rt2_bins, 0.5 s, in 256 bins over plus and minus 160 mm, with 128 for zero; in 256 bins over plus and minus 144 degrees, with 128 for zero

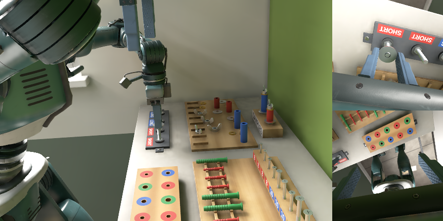R 349 -50 1229, 0 0 -100, 0 -100 0, 110. L 287 282 923, 1 0 -100, -17 98 0, 33. Base. Camera 512 -681 1333, -19 92 -36, 98 18 -7

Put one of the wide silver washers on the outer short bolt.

0 128 128 128 128 128 128 0 128 128 118 128 128 128 255 128 128 128
